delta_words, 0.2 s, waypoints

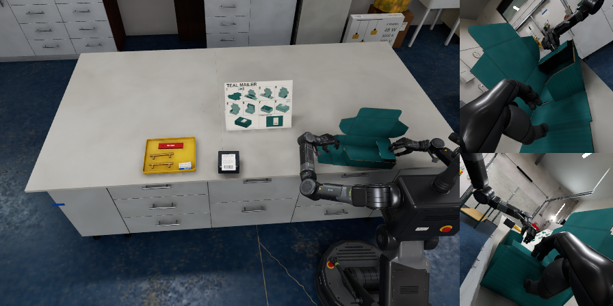R 940 1391 1190, -71 70 7, -70 -72 7, 42, tips 15 18 125, 24 75 125, 7 76 125, -10 40 66, -21 39 60. L 604 1413 1235, 47 87 13, -84 48 -24, 34, tips 15 -23 125, 23 -72 126, 6 -71 125, -10 -40 66, -21 -39 60. Base. Camera 1466, 0 76 65, 100 0 0

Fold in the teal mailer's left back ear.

R right 1 down 7 tipright 1 close 15t500500500i500498500m499490498l500500500 L left 15 up 1 away 35 ccw 11 tipleft 1 open 1t500500500i500501500m500500500r500500500l500500500
